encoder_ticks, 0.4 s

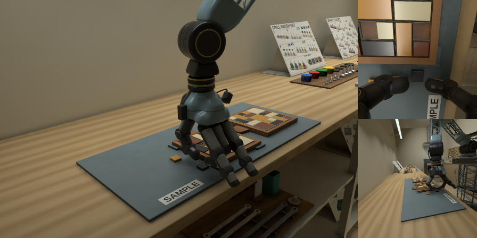R joints 11 48 35 107 -42 39 -113, 676 168 30, -1 1 -100, -95 32 1, 23, tips 0 -25 158, 30 122 159, 0 22 160, -30 122 159. Torso joints 556. Camera 378 738 376, 50 -79 -35, -85 -52 -3
2175,2591,2444,3267,1575,2490,764,23,0,-25,158,30,122,159,0,22,160,-30,122,159,556

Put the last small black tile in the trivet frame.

2168,2602,2433,3266,1566,2477,770,23,0,-24,158,30,125,156,0,22,160,-30,126,156,556
